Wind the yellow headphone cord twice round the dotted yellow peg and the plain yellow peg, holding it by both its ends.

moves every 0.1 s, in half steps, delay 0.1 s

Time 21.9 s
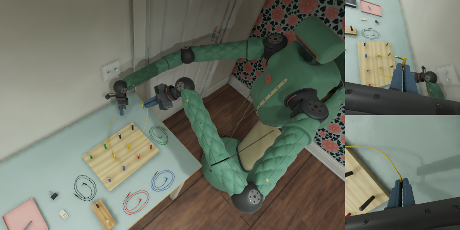C556 R448825464500596472473527592005e555754548 L488722413425567498470469590005e591714310

R503496503 L450536580498500493500
L428520571500500494500
L413512553500500494500
L403504512502500494500
R502494501 L404500472502500494500
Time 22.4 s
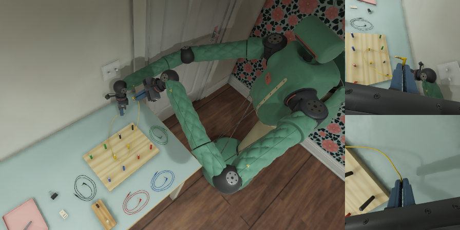C556 R448825464500596472473527592005e555754548 L470731430431572498468472590005e576716329

L413498440501500496500
R505494497 L416498424499500496500e491496516
L419500421500500494500e487490519
L419502425500500494500
R501498503 L418508431499500496500
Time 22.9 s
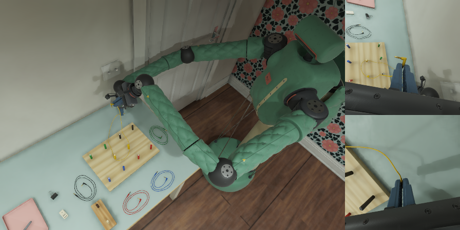C556 R448824464500596472473527592005e555753548 L448732416435576498466473590005e575714331

L415512432499500496500
L415518432499500496500
L417526433501500496500
L427540434499500496500
L438552433499500496500
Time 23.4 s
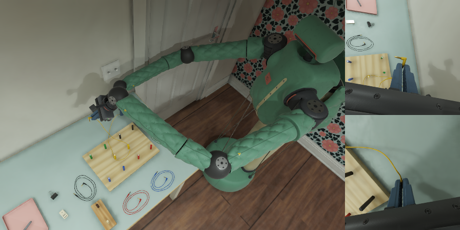C556 R448825464500596472473527592005e555753548 L422740396440580499465475590005e569714342

L450564433499500496500
L463576433499498496500
L481580430499498496500
L497580425500500494500
L526560416500500494500e504528499
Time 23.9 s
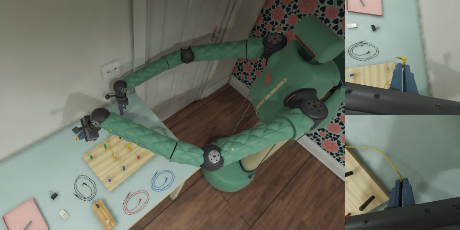C556 R448825464500596472473527592005e555753548 L411760379445583499463477590005e567721347

R504496499 L552542414500500494500e522524465
R505494497 L575518419502500494500e535522440
L591510435502500494500e542522432
R502496501 L600506470501500492500e546520437
L604502511501500492500e540516450
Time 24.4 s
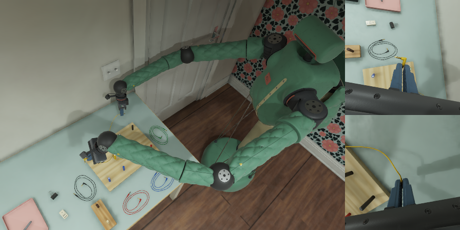C556 R448824464500596472473527593005e555753549 L429769358449586499462479590005e582726323

R501498504 L600502548501500492500
L593500569501500492500
L588504578501502492500
L587510575501502492500
L589522574501500492500
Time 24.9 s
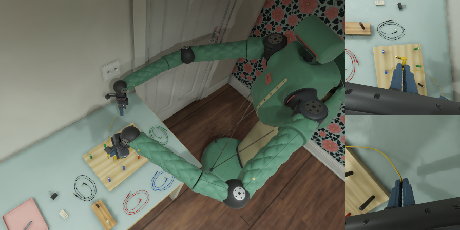C556 R448824464500596472473527592005e555753548 L454771372455589499461482590005e592729311

L585532568501500492500
L582548565501500492500e503526505
L580560562501500492500
R502498501 L571562559501500492500
L568568562501500492500
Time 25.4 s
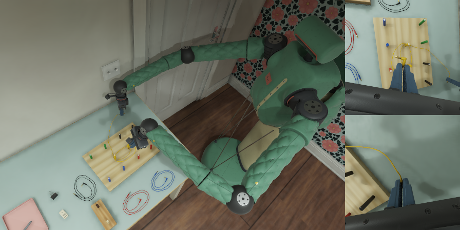C556 R448824464500596472473527592005e555753548 L474782387460592499460484590005e596734309

L561572564501500492500
R503496503 L552574566501500492500
L538574571500500494500
L522576579500500494500
L491558584500500494500
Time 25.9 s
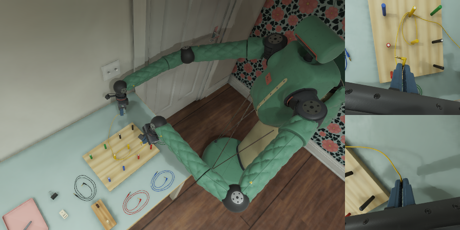C556 R448825464500596472473527592005e555753548 L490805407467595499459486590005e594747317

R501496503 L465538587500500494500
L444520587500500494500e428512605
L434504577499500496500
L445494560499500496500
L464494539
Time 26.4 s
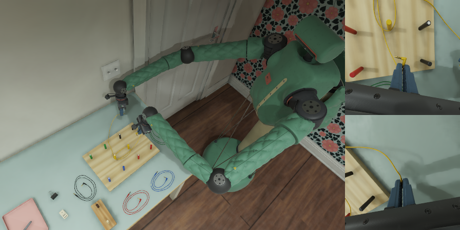C556 R448825464500596472473527592005e555753548 L477813428474596499458489590005e579749339

R504494499 L483494520
L496496505
hold
hold
L502496501
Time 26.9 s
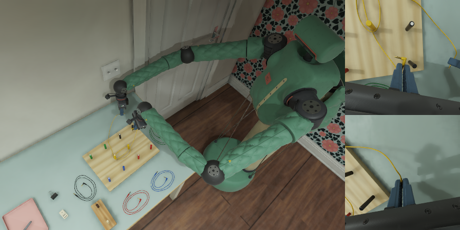C556 R448824464500596472473527592005e555753548 L473813432474597499458489590005e577749342

R502498501
L501498498
hold
hold
hold
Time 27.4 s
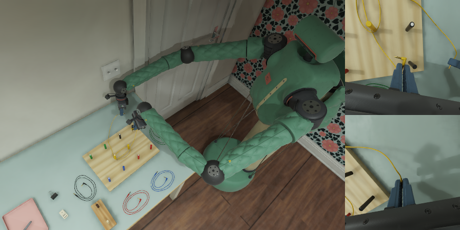C556 R448825464500596472473527592005e555753548 L473813432474597499458489590005e577749342

L490492486
L475488473
L459484453
L449486437
L444490422
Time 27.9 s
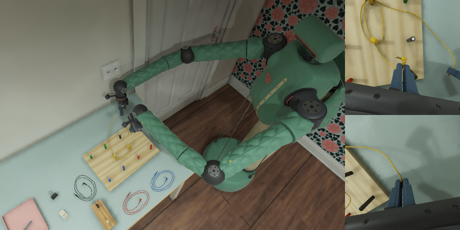C556 R448825464500596472473527592005e555753548 L464811422475597499458490590005e576747341

R503496503502500501500 L443494418
R503500516506500500500 L445498417
R503504530513500500500 L447502419
R501508540516500501500 L444516422
R502510545517500499500 L443532437
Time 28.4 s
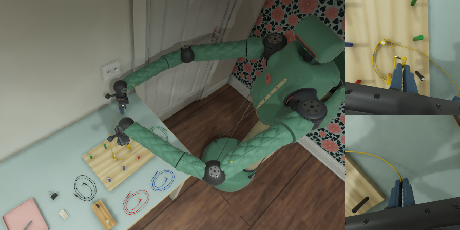C556 R448826470500598480473519594005e555752550 L448813400475597500458489590005e575745342

R501510549519500500500 L447548455
R501510549519500500500 L453554470497500501500e464514589
R503508543516500501500 L462542481e467508588
R503506535515500501500 L470522488
R503504528513500500500 L478512491
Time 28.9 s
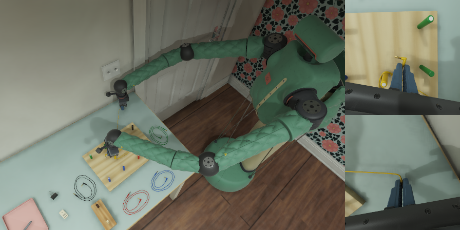C556 R448830481500600495473505596005e555750551 L436825391475597499458490590005e570747354

R503502522511500499500 L484506491
R503500516 L493500496
R502498507502500501500
L500494500
hold
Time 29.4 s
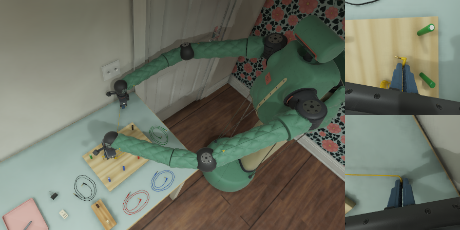C556 R448831484500600500473500596005e554749551 L433826390475597499458490590005e569747358

R503500503 L500496500
R503508503 L502502501
R501514503500500500513 L502508501499500502513
R501510503 L502506501
hold
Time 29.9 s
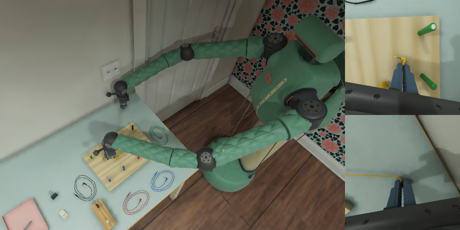C556 R448833484500600500473500596018e555750551 L433828390475597499458490590005e569748358

R504498499
R504494499 L503492503
R504478499 L504476501
R504456499 L504456501
R504430499 L504430501
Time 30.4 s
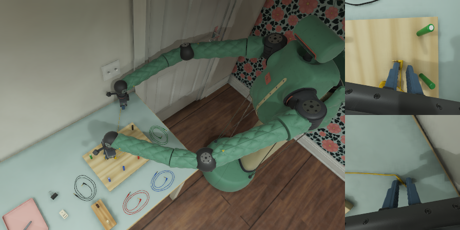C556 R448829484500600500473500596018e554748552 L433824390474597498458490590018e569746356

R508410503500500500540 L510410501501500498540
R518398504500500500540 L521400501502500494540e487460502
R532400504500500500540 L533400502501500492540e489458494
R544408506500500500540 L547408503499500489540
R552422509500500500540 L556420504502500488540
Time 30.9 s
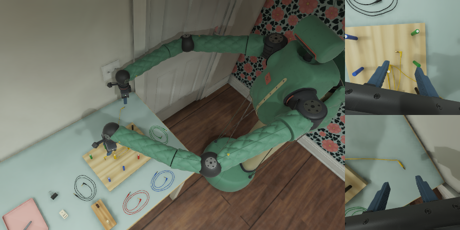C556 R454805485499600500473500596076e555739565 L439800390479598499457492590059e571736345

R546436509498500499534e506494521 L550438502501500490540
R536460506499500497500 L537460502501500492529
R520482502 L521482501
R506492500 L508494501
hold
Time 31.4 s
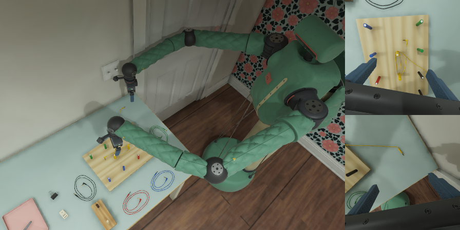C556 R461796486500600500473500596110e557737572 L447791390484599499457494590110e573733339

hold
hold
hold
R504494499 L504494499
L504494499
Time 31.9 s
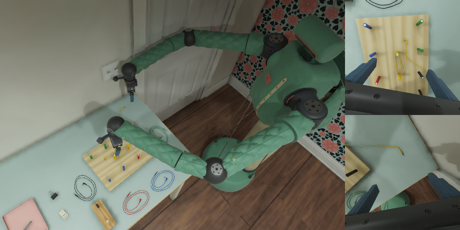C556 R462796486500600500473500596110e557736572 L447791390485599499457494590110e573733339

L504496501
R501498498
hold
hold
R504496501
hold
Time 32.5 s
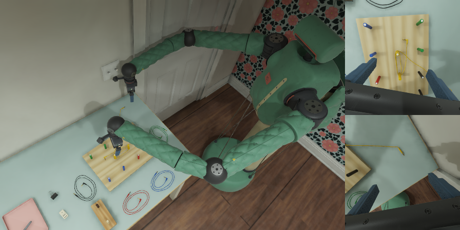C556 R461796486500600500473500596110e557736572 L447791390485599499457494590110e573733339

hold
hold
hold
hold
hold
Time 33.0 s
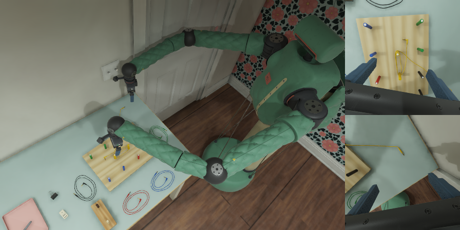C556 R462796486500600500473500596110e557737572 L448791390485599499457494590110e573733339

hold
hold
hold
hold
hold
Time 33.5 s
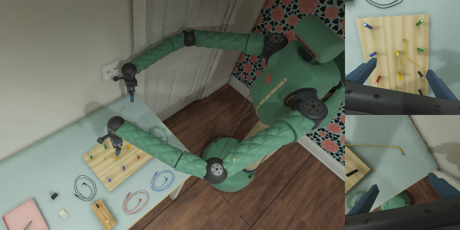C556 R462796486500600500473500596110e557737572 L448791390485599499457494590110e573733339

done
